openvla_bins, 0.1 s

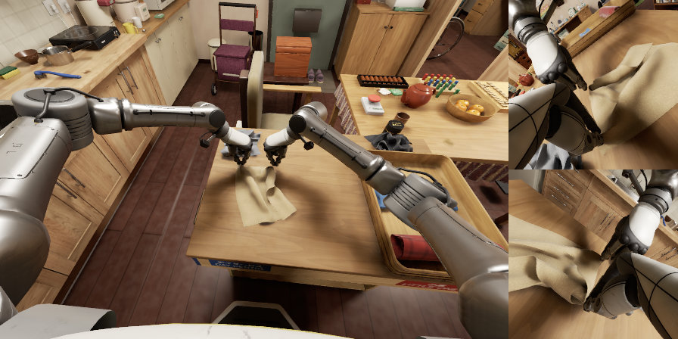R 81 -26 788, 8 64 77, -99 -6 15, 0, tips 18 47 135, 18 56 136, 7 48 68, -11 46 61. L -50 -31 799, 0 63 78, -100 0 0, 0, tips 17 -42 134, 18 -56 136, 7 -48 68, -11 -47 60. Base. Camera 637, 0 -63 -78

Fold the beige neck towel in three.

130 125 125 127 133 124 0 128 128 128 128 128 128 128 128 128 128 128 128 129 126 125 128 128 128 0 128 128 128 128 128 128 128 128 128 128 128 128 128 128 128
